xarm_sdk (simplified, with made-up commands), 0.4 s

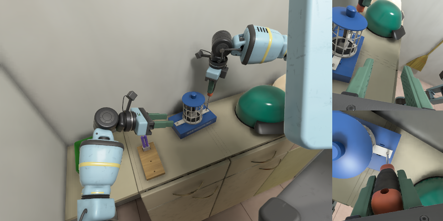R 591 -183 197, 9 -2 -100, 47 -88 6, 31. L 535 93 218, -23 -90 -36, -96 15 24, 44. Base. Camera 168 308 690, 61 -36 -71, -56 -83 -6
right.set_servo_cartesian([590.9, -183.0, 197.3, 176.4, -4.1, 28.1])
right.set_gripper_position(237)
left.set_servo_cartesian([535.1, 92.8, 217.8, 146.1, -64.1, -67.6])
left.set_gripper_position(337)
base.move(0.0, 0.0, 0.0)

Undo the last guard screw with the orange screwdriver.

right.set_servo_cartesian([590.9, -182.9, 186.4, 176.0, -3.8, 34.1])
right.set_gripper_position(0)
left.set_servo_cartesian([535.0, 92.6, 218.0, 146.0, -64.2, -67.4])
base.move(0.0, 0.1, 0.0)
